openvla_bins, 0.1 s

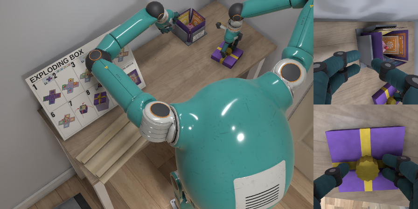R 327 -248 1559, 1 52 85, 61 -68 41, 48, tips 0 -33 145, 12 32 146, -12 32 147. L 65 -358 1512, 31 -1 95, 74 -63 -24, 15, tips 0 17 145, 12 -16 147, -12 -16 147. Base. Camera 2021, 0 -52 -85

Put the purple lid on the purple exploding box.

128 128 128 128 128 128 78 128 130 128 128 126 128 128 126 128 128 128 128 128 128 128 32 128 128 128 128 128 128 128 128 128 128 128 128
